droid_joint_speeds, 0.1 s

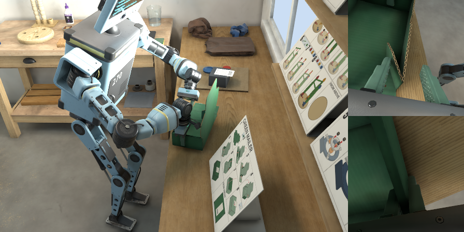R joints 78 29 -77 96 -117 90 -116, 468 -121 829, 1 0 -100, 0 -100 0, 9. L joints 47 44 -48 111 86 -59 -50, 401 88 863, 0 -78 -63, -100 0 1, 49. Torso joints 462. Base. Camera 916 -1368 1938, -30 76 -58, 94 34 -4

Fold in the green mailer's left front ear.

[0.00, -0.01, 0.00, 0.00, 0.00, 0.01, 0.00, 1.00, 0.17, 0.38, 0.15, 0.30, 0.34, -0.11, 0.29, 0.52, -0.001, 0.000, 0.000, 0.00]
